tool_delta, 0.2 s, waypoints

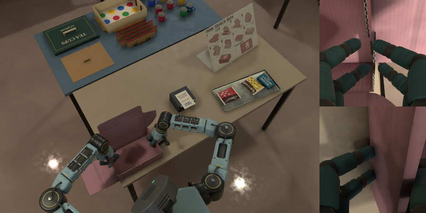R -55 1440 646, -25 96 -14, -85 -28 -45, 5, tips 19 -4 126, 19 18 128, -19 19 128, -19 -2 127. L -298 1378 525, 3 100 1, -90 3 -43, 13, tips 18 7 127, 19 -22 130, -19 -11 127, -19 15 128. Base. Camera 2224, -2 85 52, 100 2 0

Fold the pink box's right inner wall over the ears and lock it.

R500499499500500500495t500503499i500489497m500486495r500518489 L505534467522500499501t500507503i500504500m500495502r500501501 B500500500
